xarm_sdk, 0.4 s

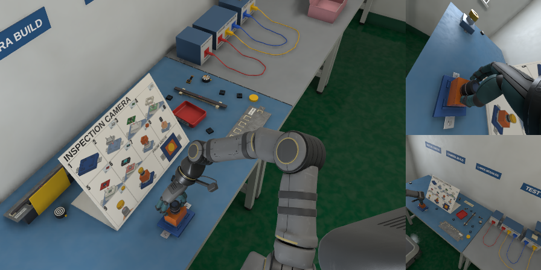R 440 -127 76, 1 -1 -100, 49 87 -1, 42, tips 13 12 104, 17 67 105, 3 66 105. Base. Camera 51 354 1092, 34 -57 -75, -86 -51 0
arm.set_servo_cartesian([439.7, -126.7, 76.1, -179.7, 0.6, 150.4])
arm.set_gripper_position(442)
arm.move_thumb(12.7, 11.8, 104.3)
arm.move_index(17.3, 66.6, 105.3)
arm.move_middle(2.9, 66.1, 105.1)
base.move(0.0, 0.0, 0.0)

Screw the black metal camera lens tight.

arm.set_servo_cartesian([437.7, -128.5, 75.8, -179.8, -0.3, 178.4])
arm.move_thumb(12.5, 11.9, 104.3)
arm.move_index(17.3, 66.7, 105.2)
